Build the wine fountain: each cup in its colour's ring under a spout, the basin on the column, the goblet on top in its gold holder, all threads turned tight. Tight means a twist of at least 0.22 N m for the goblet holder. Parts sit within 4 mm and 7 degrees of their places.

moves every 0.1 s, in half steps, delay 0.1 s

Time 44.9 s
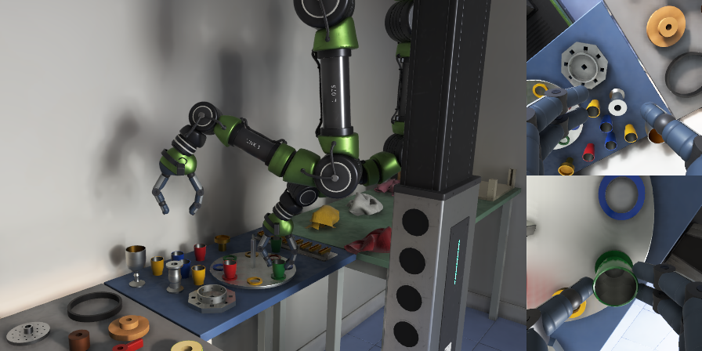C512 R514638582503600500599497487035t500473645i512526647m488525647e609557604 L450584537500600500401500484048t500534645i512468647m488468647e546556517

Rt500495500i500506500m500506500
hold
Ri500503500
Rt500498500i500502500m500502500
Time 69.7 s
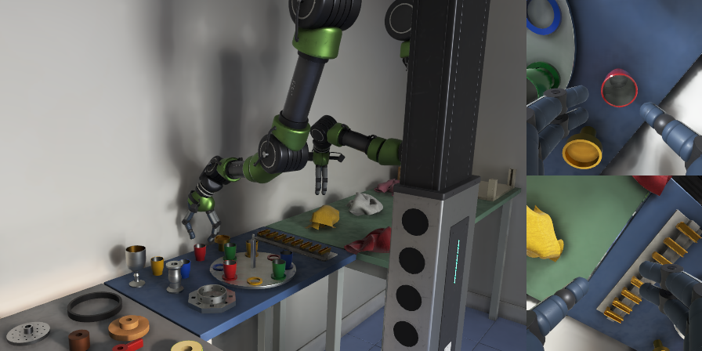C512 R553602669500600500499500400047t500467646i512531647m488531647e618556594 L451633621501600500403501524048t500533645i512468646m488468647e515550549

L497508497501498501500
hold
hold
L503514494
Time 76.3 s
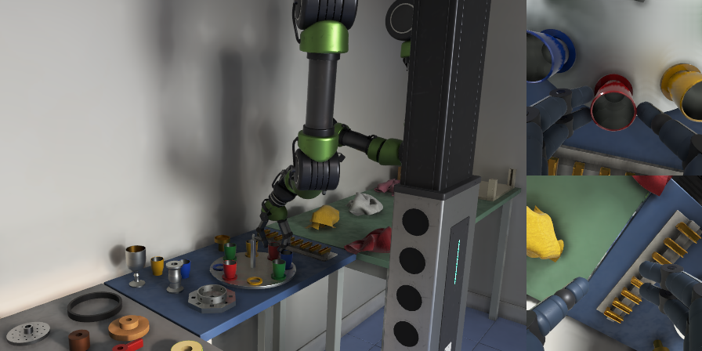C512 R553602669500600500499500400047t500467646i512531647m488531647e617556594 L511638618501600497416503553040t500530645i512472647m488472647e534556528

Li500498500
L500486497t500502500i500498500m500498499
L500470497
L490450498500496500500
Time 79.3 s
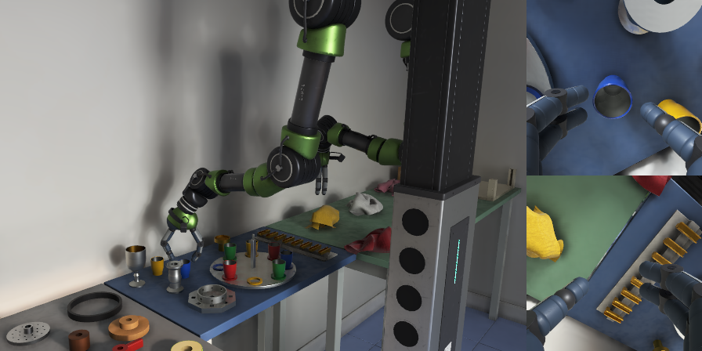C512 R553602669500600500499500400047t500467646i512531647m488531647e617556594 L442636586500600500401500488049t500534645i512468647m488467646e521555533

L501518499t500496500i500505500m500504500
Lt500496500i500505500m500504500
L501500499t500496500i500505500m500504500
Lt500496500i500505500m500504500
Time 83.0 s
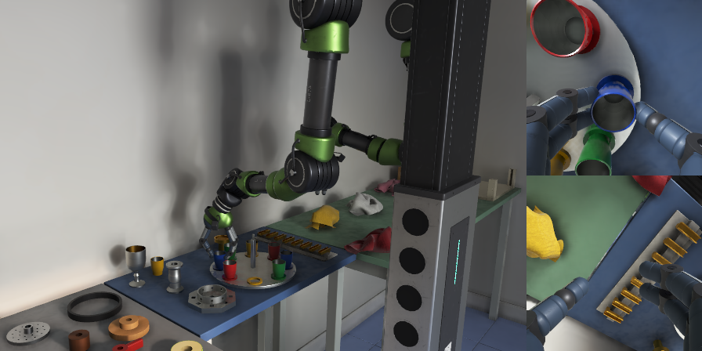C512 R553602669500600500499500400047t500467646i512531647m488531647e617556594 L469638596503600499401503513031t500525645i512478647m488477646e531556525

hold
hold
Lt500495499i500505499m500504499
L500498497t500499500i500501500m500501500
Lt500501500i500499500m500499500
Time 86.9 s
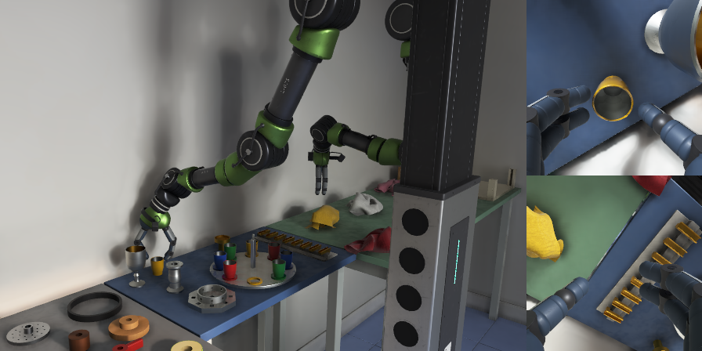C512 R553602669500600500499500400047t500467646i512531647m488531647e618556594 L421638591500600500401500487043t500530645i512471647m488470647e502547545

Lt500496500i500505500m500505500
Lt500496500i500505500m500505500
L501498499t500496500i500505500m500505500
Lt500499500i500501500m500501500
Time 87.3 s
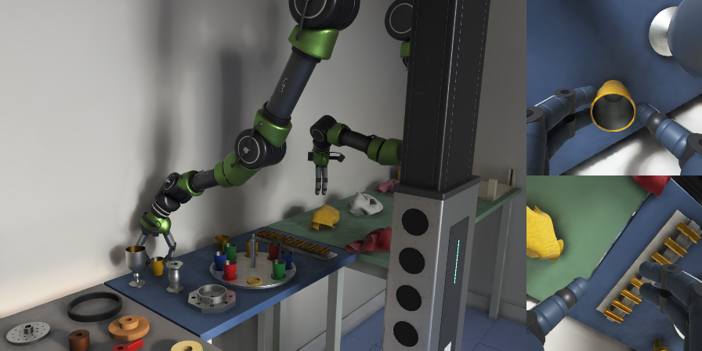C512 R553602669500600500499500400047t500467646i512531647m488531647e618556594 L421641591500600500401500487034t500526645i512476647m488475647e501546546

Lt500496499i500503499m500503499
Lt500492497i500506498m500505498
L501492499t500490497i500508498m500507498
L500478500
L506460503t500491498i500508498m500508498
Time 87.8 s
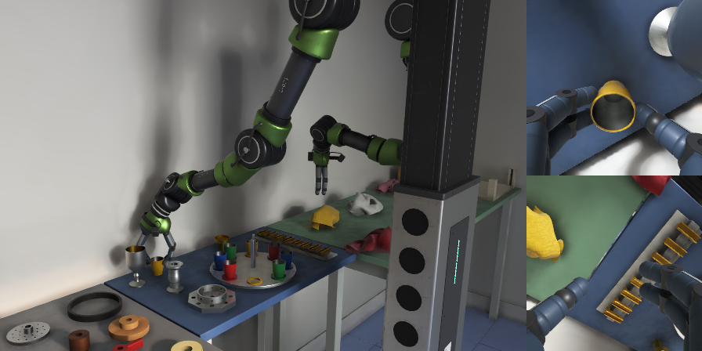C512 R553602669500600500499500400047t500467646i512531647m488531647e618556594 L421641591500600500401500487031t500525645i512477647m488476646e501546546

L513440510503500503500
L532428516504502504500
L556424521506504506500
L584430522506506506500
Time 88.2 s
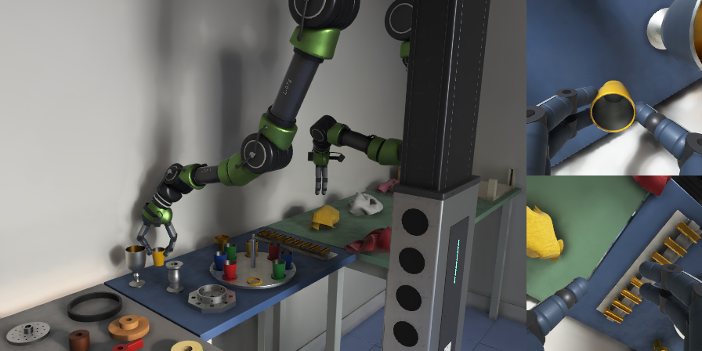C512 R553602669500600500499500400047t500467646i512531647m488531647e618556594 L423632592498600501401499487031t500525645i512477647m488477646e506549543

L610438519507508504500
L631450510507510504500
L649462499507510502500
L657476485504510499500
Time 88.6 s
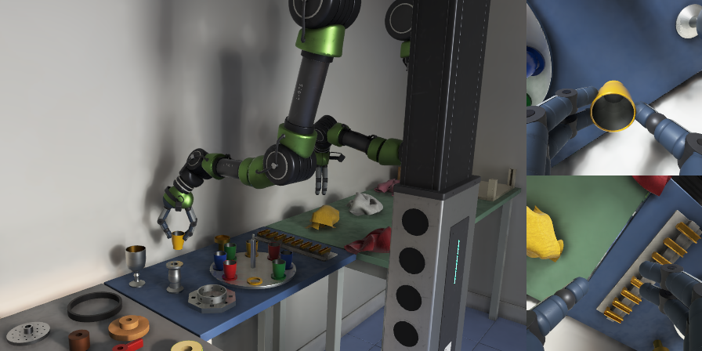C512 R553602669500600500499500400047t500467646i512531647m488531647e618556594 L440621596495600505400496491031t500525645i512477647m488477646e521555534

L659490470503510497500
L658504454500510494500
L651516438497510494500
L642530428496510493500
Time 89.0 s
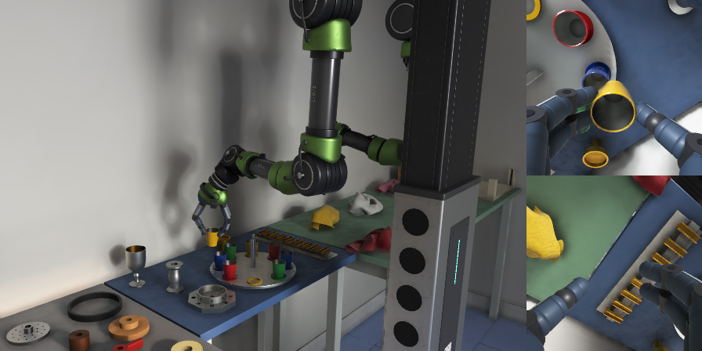C512 R553602669500600500499500400047t500467646i512531647m488531647e617556594 L467618592496600507400496497031t500525645i512477647m488477646e536557518

L626546421493508493500
L604558423490508493500
L576566432492506494500
L551564452493504496500
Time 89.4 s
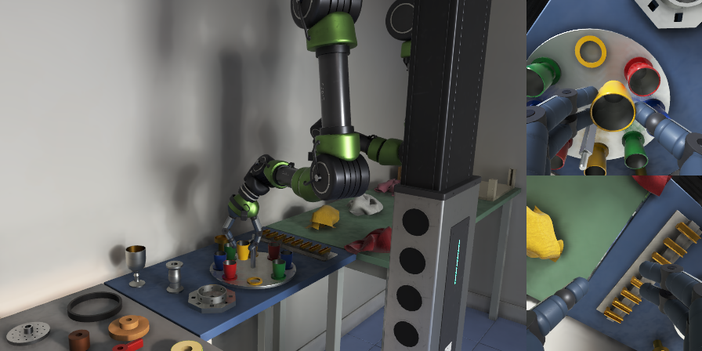C512 R553602669500600500499500400047t500467646i512531647m488531647e617556594 L490625579499600504400499503031t500525645i512477647m488477646e544554500

L529554470
L513536485
L506520494
L503506497
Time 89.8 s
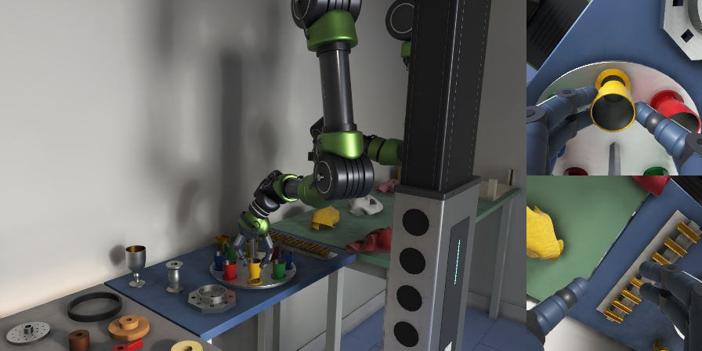C512 R553602669500600500499500400047t500467646i512531647m488531647e617556594 L496635573501600500400501504031t500525645i512477647m488477646e545553496

hold
hold
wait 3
L501502499
L501508499
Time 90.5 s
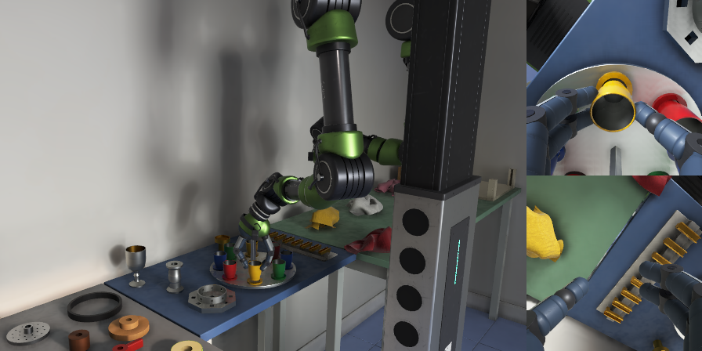C512 R553602669500600500499500400047t500467646i512531647m488531647e617556594 L497636572501600500400501504031t500525645i512477647m488477646e545553496

L501512499
L501512499
L501510499
hold
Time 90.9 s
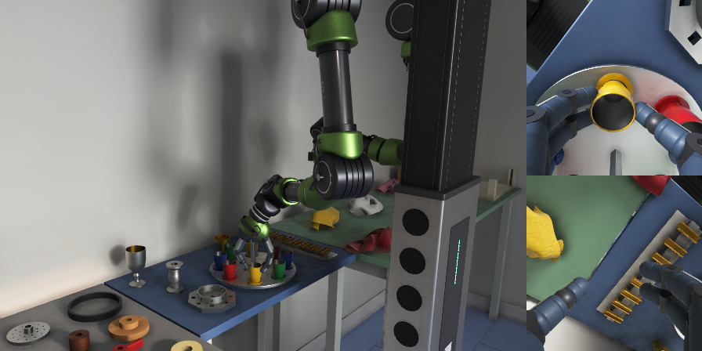C512 R553602669500600500499500400047t500467646i512531647m488531647e617556594 L497638572501600500400501504031t500525645i512477647m488477646e544553496

hold
hold
L500498497t500494499i500506499m500505499
Lt500499500i500501500m500501500
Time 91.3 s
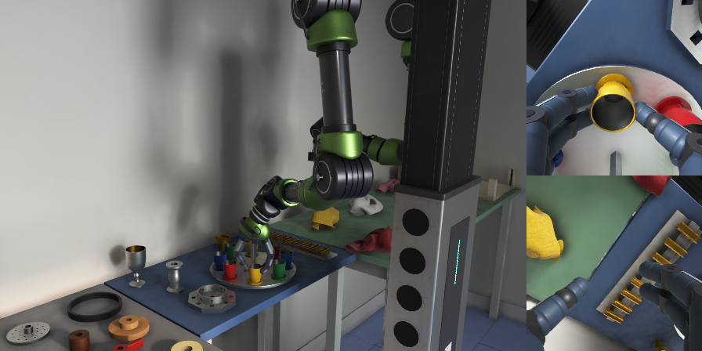C512 R553602669500600500499500400047t500467646i512531647m488531647e617556594 L497638572501600501400501504031t500525645i512477647m488477646e544553496

Lt500501500i500499500m500499500
Lt500502500i500497500m500497500
Lt500503500i500496500m500496500
Lt500505500i500493500m500494500
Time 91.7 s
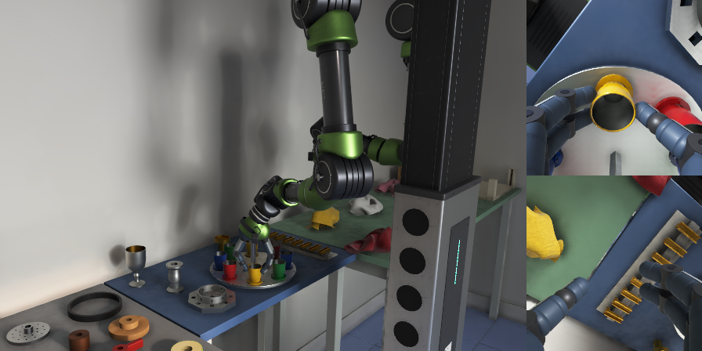C512 R553602669500600500499500400047t500467646i512531647m488531647e617556594 L496638572501600500400501504035t500527645i512475647m488474647e544553496

Lt500505500m500495500
hold
L500498500
L500484500
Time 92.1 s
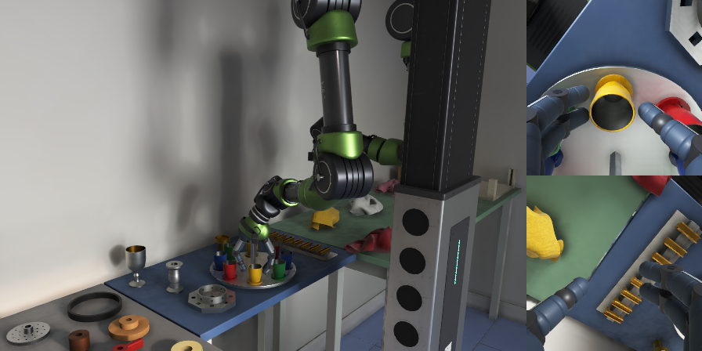C512 R553602669500600500499500400047t500467646i512531647m488531647e617556594 L496638572501600500400501504046t500532645i512469647m488469647e544553496

L500466500t500502500i500498499m500498500
L479450495500492500500t500506500i500495499m500494500
L449444490500482500500
L410448484499470501500i500496500
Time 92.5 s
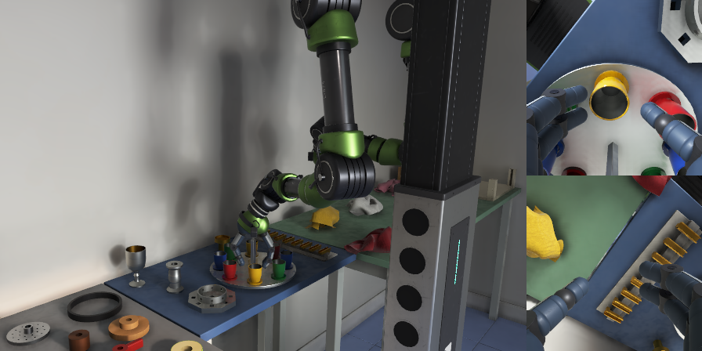C512 R553602669500600500499500400047t500467646i512531647m488531647e617556594 L496634572501600500400501503050t500534645i512467647m488467647e545553495

L379460480499462501500
L358474476499458501500
L348484474499454501500
L348490471499454501500
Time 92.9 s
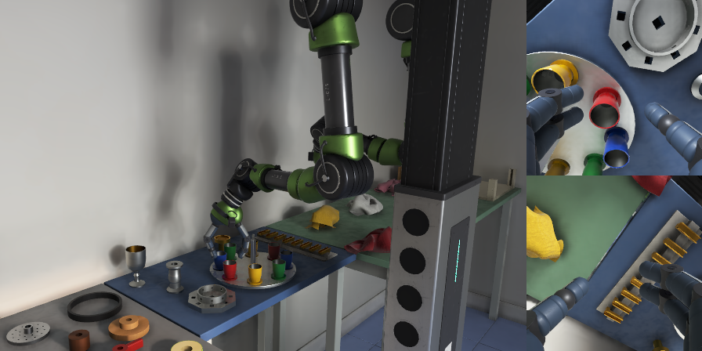C512 R553602669500600500499500400047t500467646i512531647m488531647e617556594 L474626569502600501402502480057t500538645i512463646m488463647e546555505

L354496471497456503500
L370500474497462503500
L392502479497468503500
L423506486500476503500
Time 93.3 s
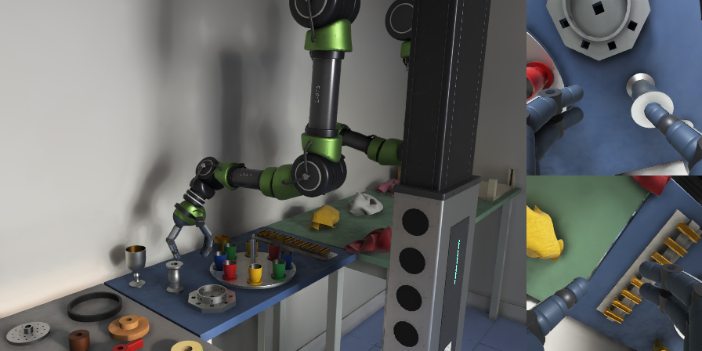C512 R553602669500600500499500400047t500467646i512531647m488531647e617556594 L449625564501600500410501456057t500538645i512463646m488463647e535557520

L446508490500482503500
L473506495500488503500
L489502497
hold
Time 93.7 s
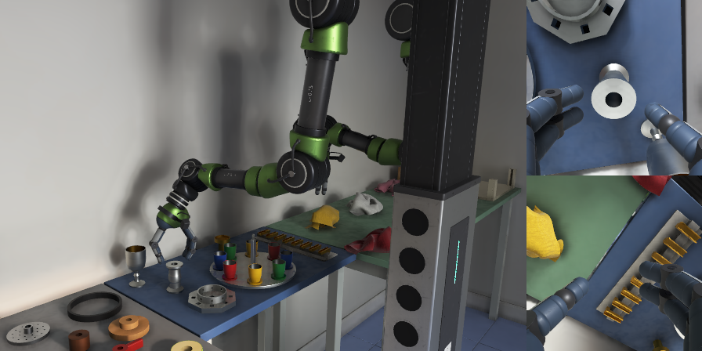C512 R553602669500600500499500400047t500467646i512531647m488531647e617556594 L440627563500600500415500447057t500538645i512463646m488463647e526556525

hold
L501514499
L503528500
L503542500
L501548499t500496500i500504500m500504500
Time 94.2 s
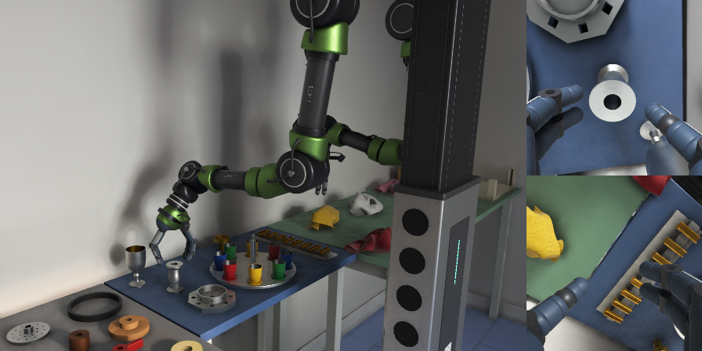C512 R553602669500600500499500400047t500467646i512531647m488531647e617556594 L440629563500600500416500446057t500538645i512463646m488463647e526556526

L501544499t500495500i500505500m500505500
L501536499t500495500i500505500m500505500
L501520499500500500500t500495500i500505500m500505500
Lt500495500i500505500m500505500
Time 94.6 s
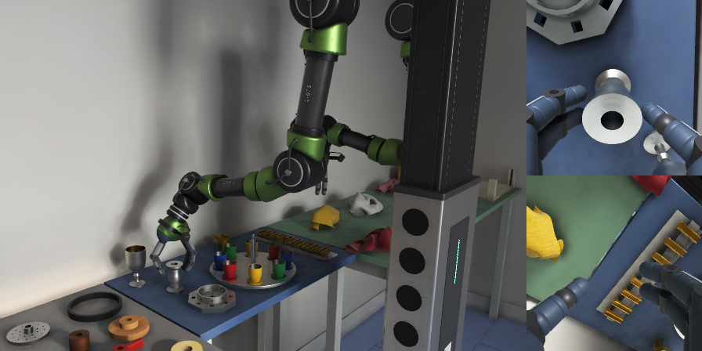C512 R553602669500600500499500400047t500467646i512531647m488531647e617556594 L440636563500600500416500446051t500534645i512466647m488467647e524556527

Lt500495500i500505500m500505500
Lt500495500i500505500m500505500
Lt500495500i500505500m500505500
Lt500495500i500505500m500505500
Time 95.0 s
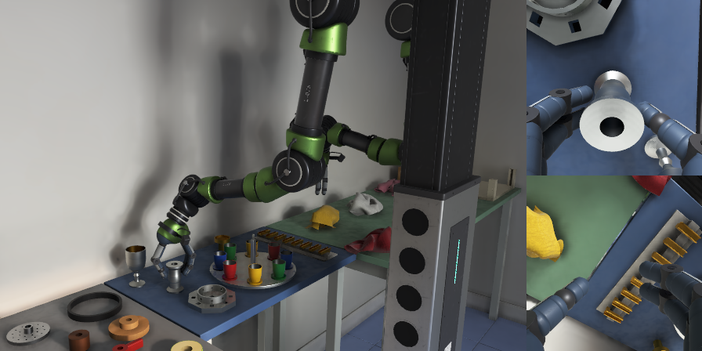C512 R553602669500600500499500400047t500467646i512531647m488531647e617556594 L440638563500600500416500446038t500528645i512473647m488473647e524556527

Lt500495500i500505500m500505500
Lt500495500i500505500m500505500
Lt500495500i500505500m500505500
Lt500498499i500502499m500502499
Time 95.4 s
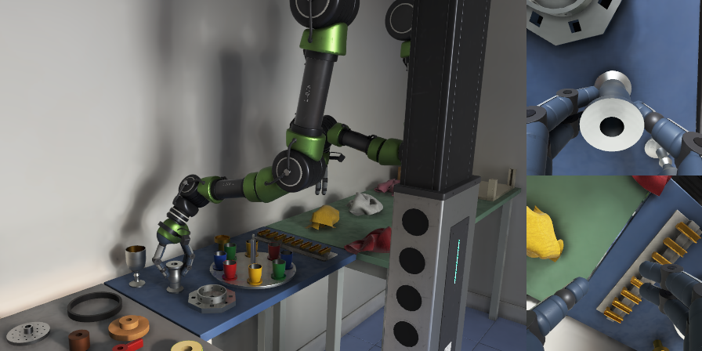C512 R553602669500600500499500400047t500467646i512531647m488531647e617556594 L440638563500600500416500446027t500522646i512478647m488478647e524556527

Lt500492497i500506498m500507498
L501496499t500486494i500510496m500511496
L503482500t500484494i500512496m500513496
L504460502500502500500i500512496
L511428506500506500500
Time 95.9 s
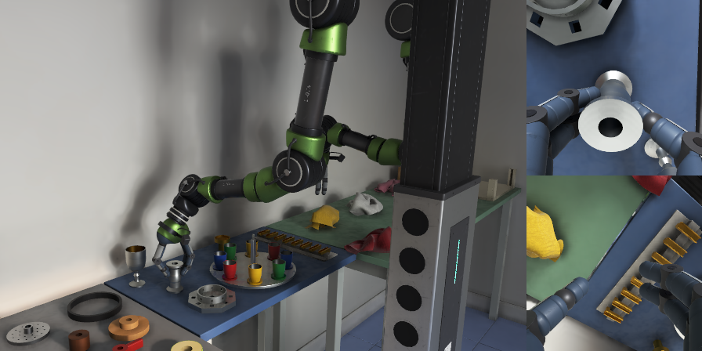C512 R553602669500600500499500400047t500467646i512531647m488531647e617556594 L440638563500600500416500446025t500521645i512479646m488479647e524556527

L524400513500512500500
L549384531500520500500
L575386547500526500500
L602402566500534500500
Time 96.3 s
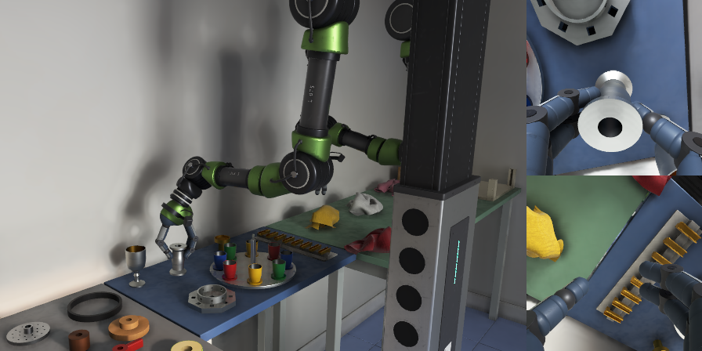C512 R553602669500600500499500400047t500467646i512531647m488531647e617556594 L442625564500600500413500450024t500520644i512479646m488479647e529556524

L619420575500540500500
L631442582501546499500
L634458585500548497500
L634474585500548497500
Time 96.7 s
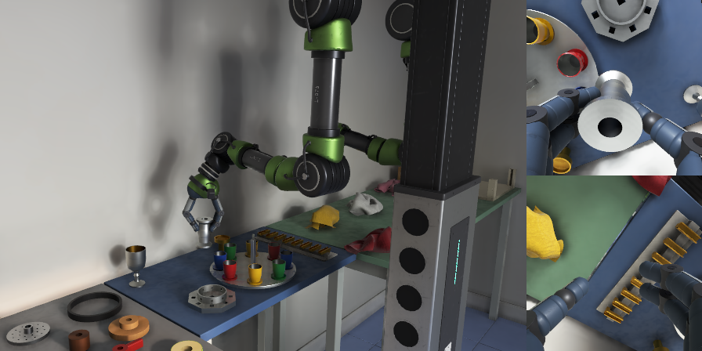C512 R553602669500600500499500400047t500467646i512531647m488531647e617556594 L462608577499600500404499472024t500520644i512479646m488479647e537557518

L630484584500546497500
L617494573501540499500
L598502562501534499500
L570508544501526499500
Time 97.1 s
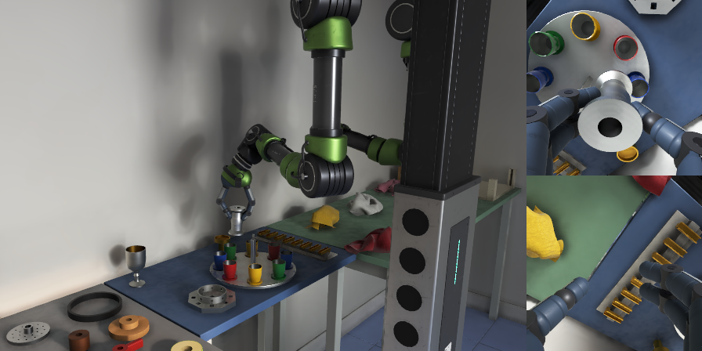C512 R553602669500600500499500400047t500467646i512531647m488531647e617556594 L482604590500600499400500497024t500520644i512479646m488479647e537556514

L546512528501520499500
L525510515
hold
Lm500514495
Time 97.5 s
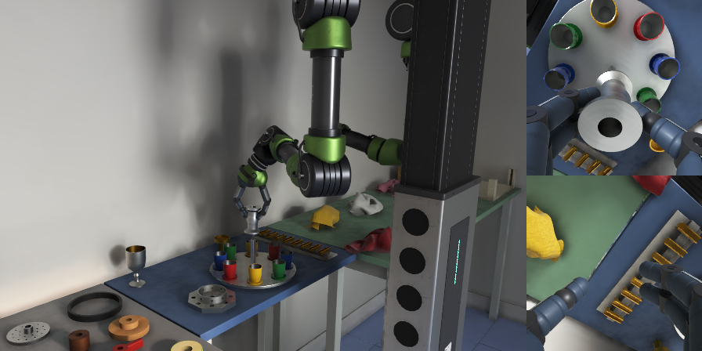C512 R553602669500600500499500400047t500467646i512531647m488531647e617556594 L494606598500600499401500513024t500520644i512479646m488479647e537556513

hold
hold
L501498499500500497500
L500498500500500494500
